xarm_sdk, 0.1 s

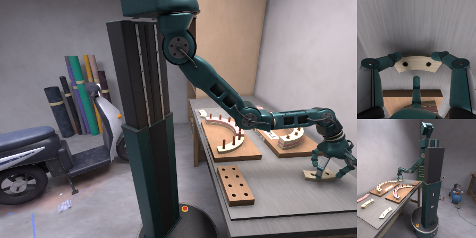R 570 285 54, 0 0 -100, -99 -17 0, 73, tips 0 -45 152, 39 23 152, -39 22 152. Base. Camera 449 -486 573, -56 70 -43, 79 61 -5
arm.set_servo_cartesian([569.6, 285.1, 53.7, 179.9, -0.1, -80.2])
arm.set_gripper_position(419)
arm.move_thumb(0.0, -44.6, 152.0)
arm.move_index(39.1, 22.6, 152.3)
arm.move_middle(-38.5, 22.3, 151.9)
base.move(0.0, 0.0, 0.0)

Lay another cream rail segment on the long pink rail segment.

arm.set_servo_cartesian([568.7, 285.3, 40.6, 179.8, -0.2, -80.7])
arm.set_gripper_position(418)
arm.move_thumb(0.0, -44.1, 152.1)
arm.move_index(39.1, 22.0, 152.3)
arm.move_middle(-38.6, 22.6, 151.7)
base.move(0.4, 0.0, 0.0)
